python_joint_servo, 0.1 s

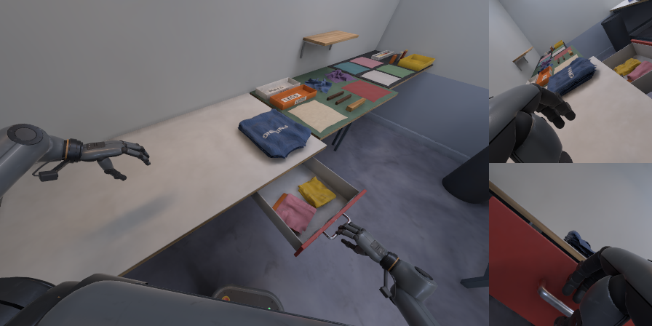R joints -19 38 -9 68 -35 57 50, 409 -351 725, 46 42 -78, 57 53 63, 27, tips 17 25 123, 25 68 124, 6 69 124, -14 68 121. L joints -32 67 36 116 114 -65 -43, 420 426 1009, 11 -24 -96, -72 65 -24, 70, tips 17 -4 124, 27 -90 125, 6 -90 125, -16 -90 121. Torso joints 684. Base. Head 9 49. Camera 128 12 1436, 65 10 -75, 15 -99 0
right.servo_j([-0.324, 0.659, -0.156, 1.179, -0.606, 0.990, 0.875])
right.gripper.move(0.027)
right.move_thumb(0.017, 0.025, 0.123)
right.move_index(0.025, 0.068, 0.124)
right.move_middle(0.006, 0.069, 0.124)
right.move_ring(-0.014, 0.068, 0.121)
left.servo_j([-0.557, 1.173, 0.636, 2.021, 1.987, -1.140, -0.744])
left.gripper.move(0.070)
left.move_thumb(0.017, -0.004, 0.124)
left.move_index(0.027, -0.090, 0.125)
left.move_middle(0.006, -0.090, 0.125)
left.move_ring(-0.016, -0.090, 0.121)
torso.move(0.684)
base.move(0.000, 0.000, 0.000)
head.move(0.150, 0.849)

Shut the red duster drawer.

right.servo_j([-0.280, 0.634, -0.179, 1.123, -0.608, 0.989, 0.853])
right.move_index(0.026, 0.068, 0.124)
right.move_middle(0.006, 0.068, 0.124)
right.move_ring(-0.015, 0.068, 0.121)
